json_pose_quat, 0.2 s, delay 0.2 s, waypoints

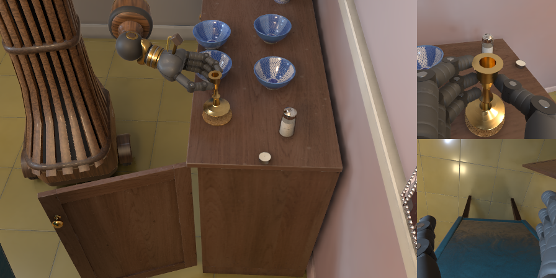R 579 -236 446, 0 0 -100, 0 100 0, 126, tips 0 -75 145, 23 74 147, 0 74 147, -23 74 147. L 433 513 439, 47 84 -26, 87 -50 -4, 17, tips 0 18 144, 23 -23 147, 0 -17 146, -23 -13 146. Camera 1303 355 1236, -64 11 -76, 18 98 -1
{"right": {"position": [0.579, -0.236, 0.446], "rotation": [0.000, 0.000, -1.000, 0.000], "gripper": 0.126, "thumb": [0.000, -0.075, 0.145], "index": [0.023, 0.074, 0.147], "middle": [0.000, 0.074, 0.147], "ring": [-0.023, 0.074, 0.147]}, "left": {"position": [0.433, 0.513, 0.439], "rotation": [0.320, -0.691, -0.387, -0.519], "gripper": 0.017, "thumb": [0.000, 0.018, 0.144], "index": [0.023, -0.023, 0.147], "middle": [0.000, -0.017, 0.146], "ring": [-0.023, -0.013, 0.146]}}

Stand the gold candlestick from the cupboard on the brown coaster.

{"right": {"position": [0.579, -0.237, 0.445]}, "left": {"position": [0.433, 0.517, 0.439], "rotation": [0.321, -0.690, -0.388, -0.519], "gripper": 0.003, "thumb": [0.000, 0.002, 0.138], "index": [0.023, -0.013, 0.144], "middle": [0.000, -0.012, 0.145], "ring": [-0.023, -0.006, 0.143]}}
